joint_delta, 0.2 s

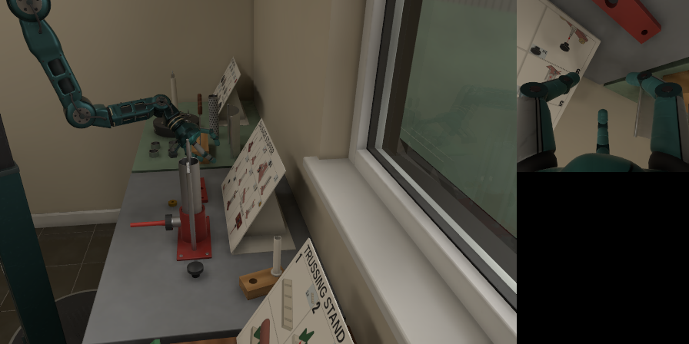R joints 11 7 86 -47 -69 -55, 537 -170 128, 64 -18 -75, 35 93 7, 80, tips 0 -48 152, 42 24 152, -41 24 152. Torso joints 845. Base. Camera -221 -1378 766, 57 69 -45, 78 -63 1

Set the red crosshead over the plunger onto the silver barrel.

R507427513429586437500t500500500i500500500m500500500 B500500500
